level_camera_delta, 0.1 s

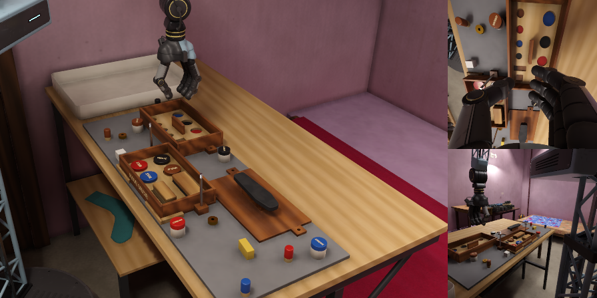R -141 694 1542, -1 100 -1, 85 1 52, 30, tips 0 -28 176, 30 26 178, 0 26 178, -30 25 178. Camera 891, 1 51 86, 100 -2 0

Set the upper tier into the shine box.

R502529538500500500500t500500500i500500500m500500500r500499499
